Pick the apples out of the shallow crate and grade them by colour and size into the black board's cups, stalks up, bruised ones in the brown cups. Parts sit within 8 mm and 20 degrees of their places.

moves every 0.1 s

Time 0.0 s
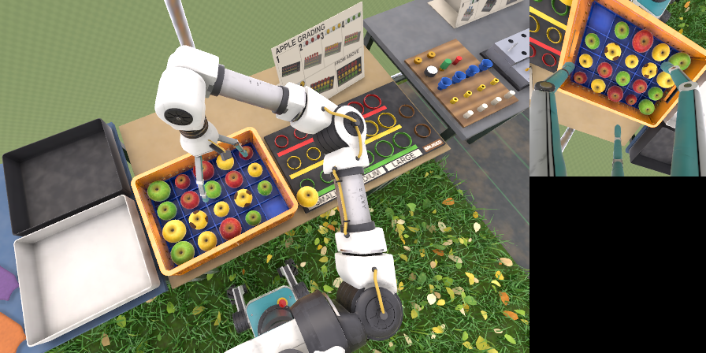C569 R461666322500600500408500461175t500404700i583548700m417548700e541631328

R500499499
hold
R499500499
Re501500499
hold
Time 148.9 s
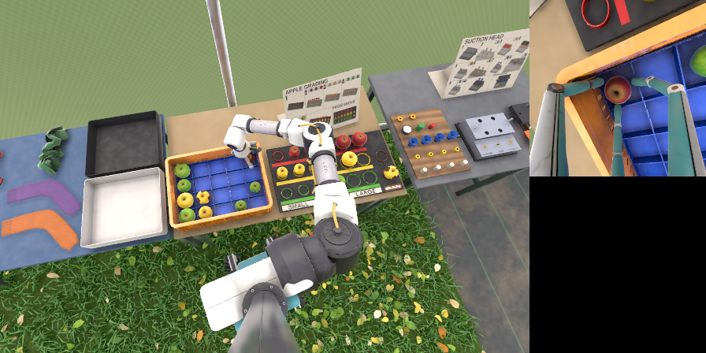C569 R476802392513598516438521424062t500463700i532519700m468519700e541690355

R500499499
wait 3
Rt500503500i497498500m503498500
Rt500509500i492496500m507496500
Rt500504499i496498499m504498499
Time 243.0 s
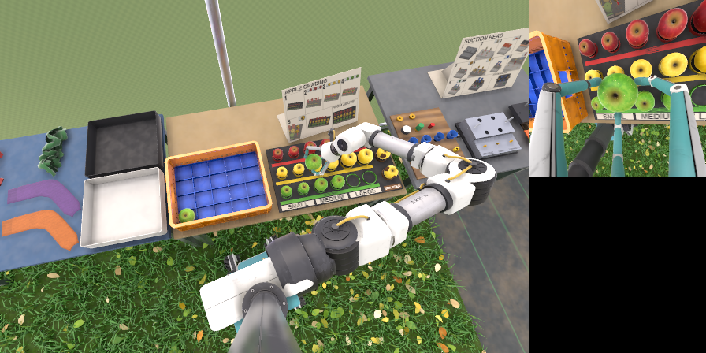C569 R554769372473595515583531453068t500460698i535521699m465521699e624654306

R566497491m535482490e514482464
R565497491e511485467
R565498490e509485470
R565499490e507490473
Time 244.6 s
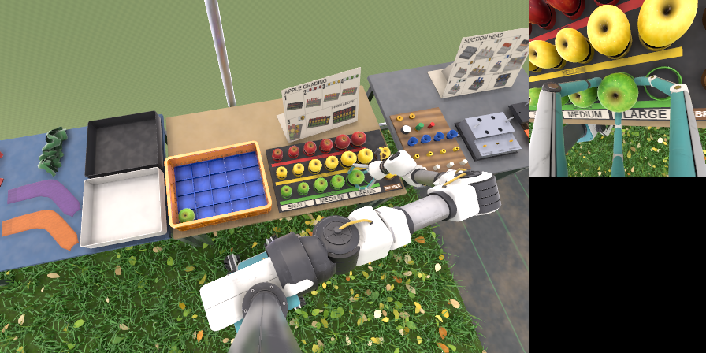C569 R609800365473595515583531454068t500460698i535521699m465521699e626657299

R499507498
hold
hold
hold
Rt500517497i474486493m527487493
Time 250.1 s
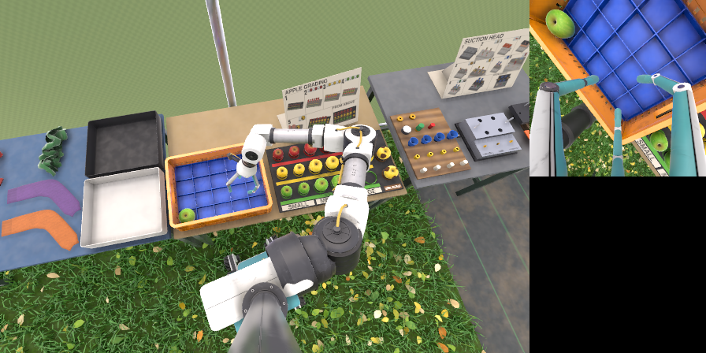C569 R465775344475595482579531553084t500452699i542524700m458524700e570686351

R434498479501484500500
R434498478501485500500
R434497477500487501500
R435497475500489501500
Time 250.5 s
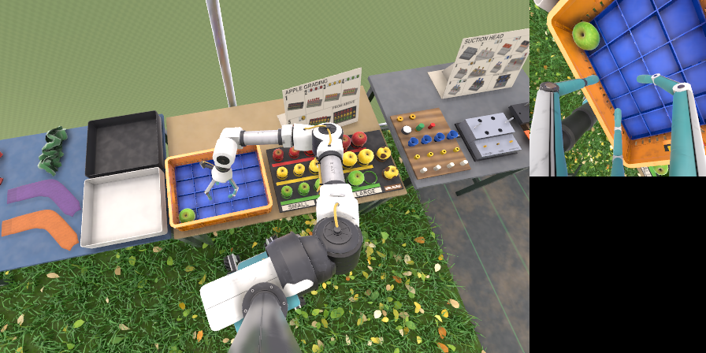C569 R443775336478595478568531567084t500452699i542524700m458524700e545690355

R436498474500491501500
R437498474501493500500
R442499475501495500500
R449499477
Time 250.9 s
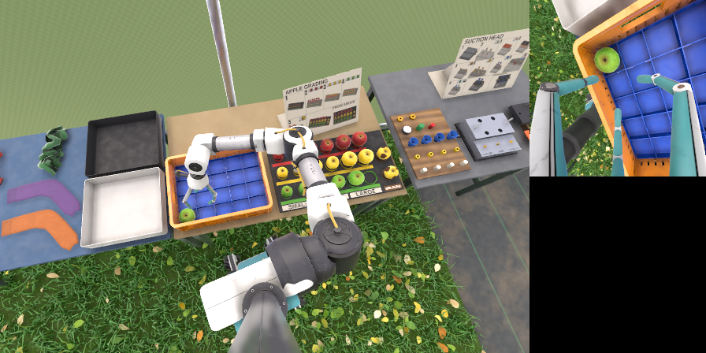C569 R421775327481595476561531573084t500452699i542524700m458524700e522692353

R462501482
R474502487
R486502493
R494500496
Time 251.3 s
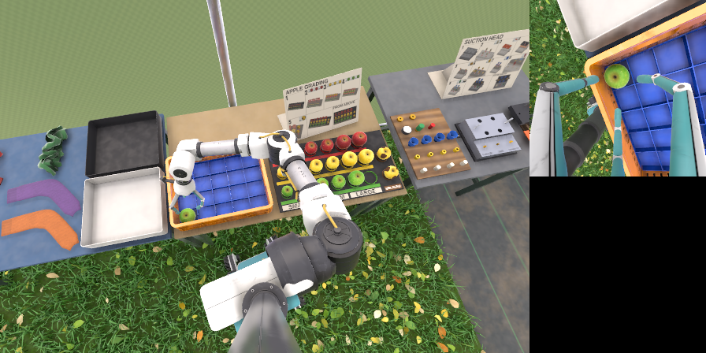C569 R411775323481595476560531574084t500452699i542524700m458524700e512693350

hold
hold
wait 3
R500500499
R501501498
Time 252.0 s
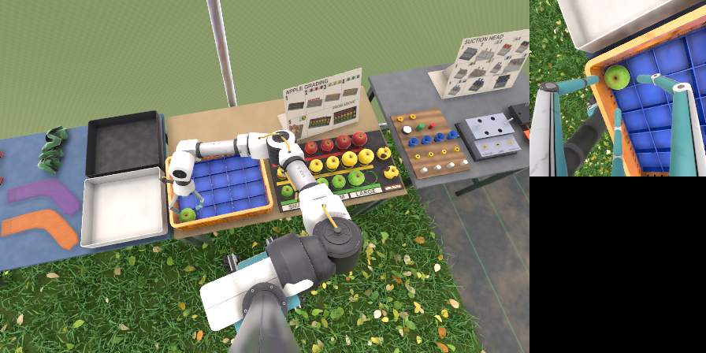C569 R410775323481595476560531574084t500452699i542524700m458524700e512693350

hold
hold
hold
R498508497
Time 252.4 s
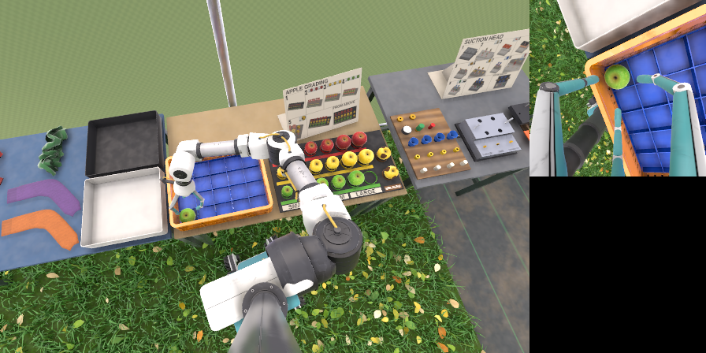C569 R411776322481595476560531574084t500452699i542524700m458524700e512693350

R496519495
R493532492
R491539490
R491540489
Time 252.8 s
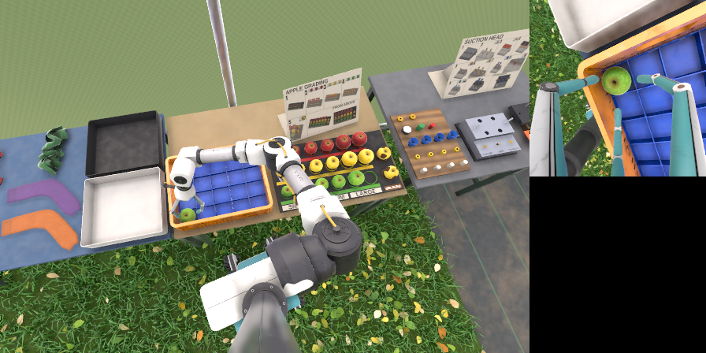C569 R408787320481595476560531574084t500452699i542524700m458524700e509698347

R492538489
R493531490
R494526492
R496519494
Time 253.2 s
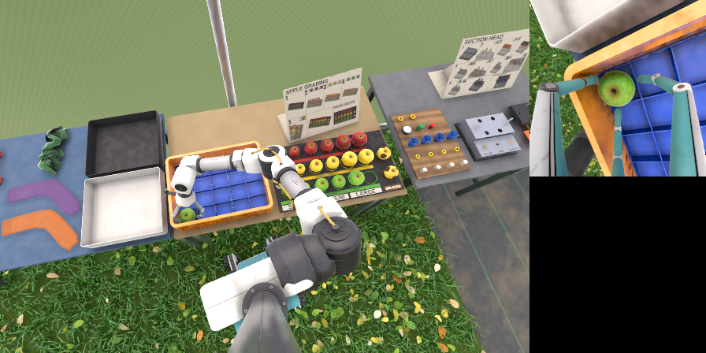C569 R406798317481595476560531574084t500452699i542524700m458524700e506704342

R497514496
hold
hold
hold
hold
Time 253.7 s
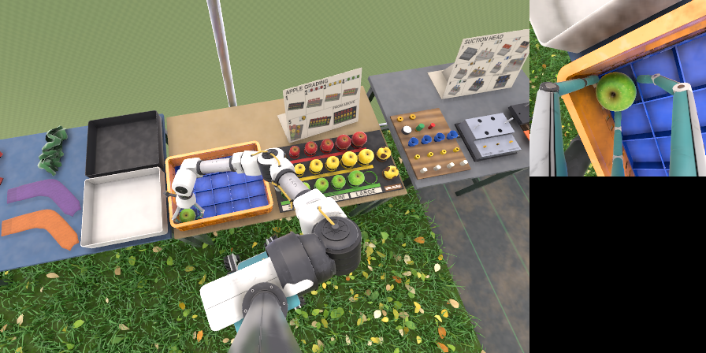C569 R406801317481595476560531574084t500452699i542524700m458524700e505705340

Rt500506500i495497500m505497500
Rt500511500i490494500m510494500
Rt500507499i491495499m509495499
Rt500514497i482490496m518489496
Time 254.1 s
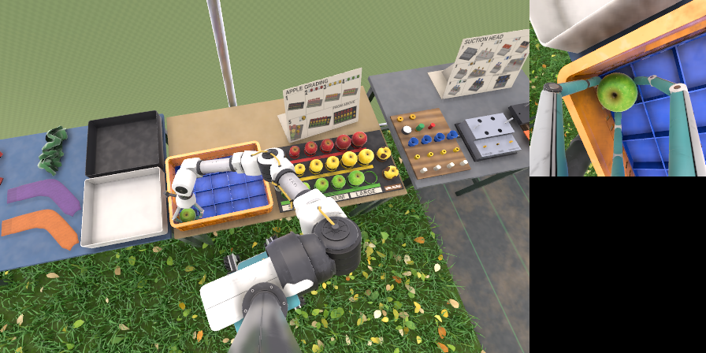C569 R406801317481595476560531574072t500458699i536521700m463522700e505705340

Rt500523494i471483491m531481491
Rt500526494i468482491m534480490
R500496498i469482491
R500489498m533479490
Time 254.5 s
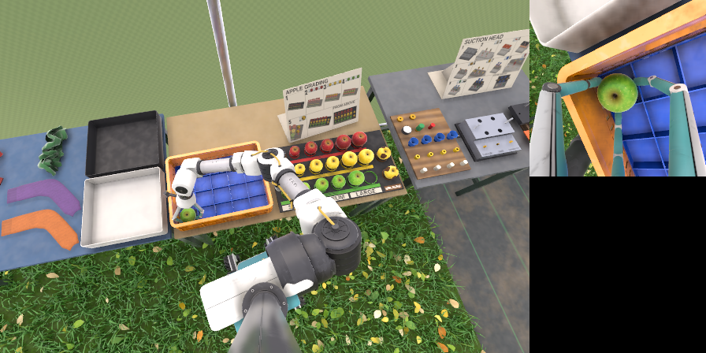C569 R406801317481595476560531574068t500460698i534520699m465522699e505705340

R499479499
R499469499
R500462499
R501457500
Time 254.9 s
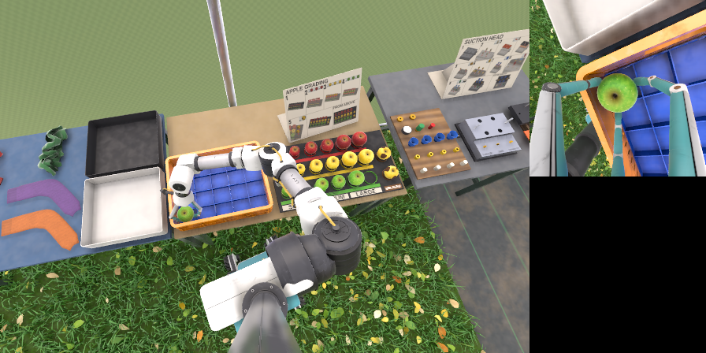C569 R406790317480595476560531574068t500460698i534520699m465522699e506701343

R502460500
R502467501
R502478500
hold
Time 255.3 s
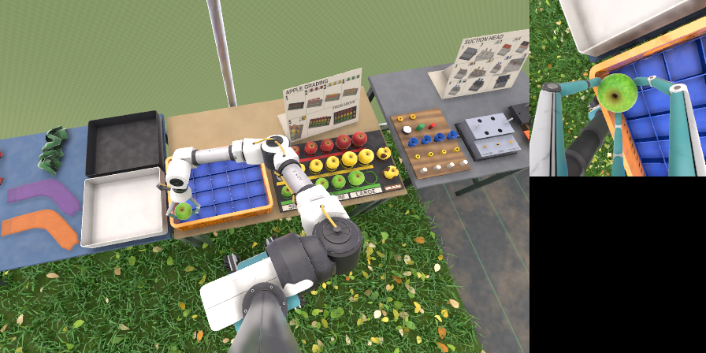C569 R407780317480595476560531574068t500460698i534520699m465522699e508696347

hold
hold
hold
R505487502i469482491m533478490
R512476506500501500500
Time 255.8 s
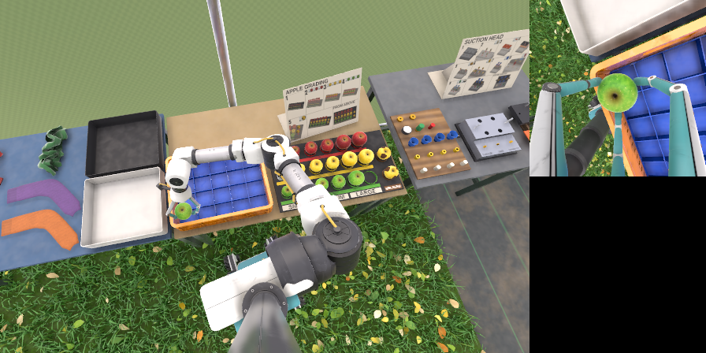C569 R407779317481595476560531574068t500460698i534520699m464522699e508695348

R525467514500502500500
R538467520500503500500
R549473527500505500500
R556482530500506500500
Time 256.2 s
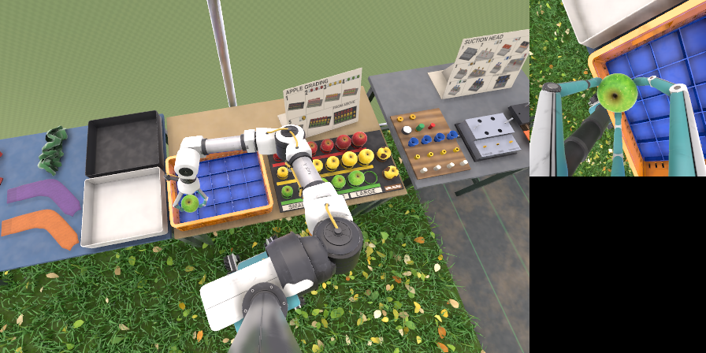C569 R419768324479595477563531571068t500460698i534521699m464521699e522689354

R559492530499508500500
R560497529499509499500
R561500528500510499500
R561501527500511499500
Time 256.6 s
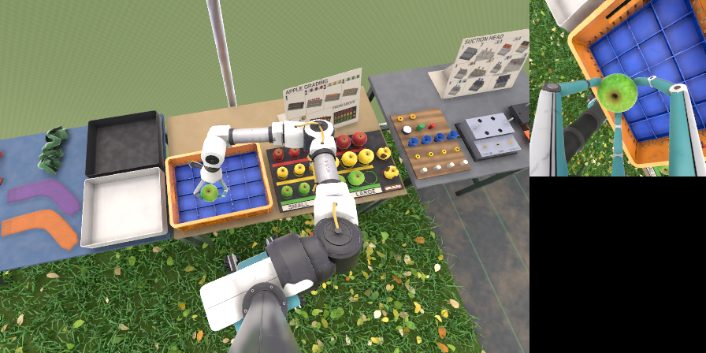C569 R439766335477595479570531564068t500460698i534521699m464521699e544687356

R562502526500511500500
R562502525500512500500e566489489
R563502524500512499500e565488485
R563501523500512499500e562486482
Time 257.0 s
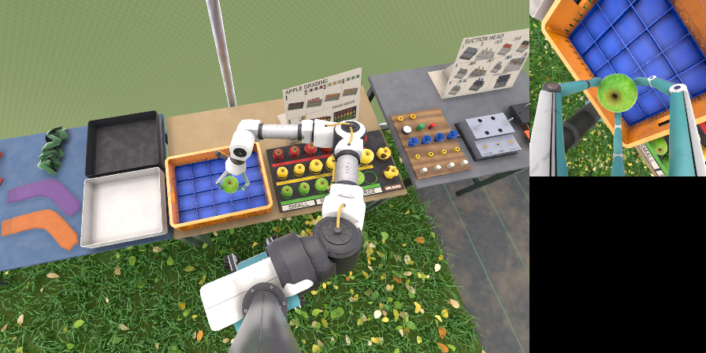C569 R461768345474595483579531553068t500460698i534521699m464521699e567683353

R563501522500512499500e561485478
R564501521500512499500
R564502520500512499500
R565502518500512500500
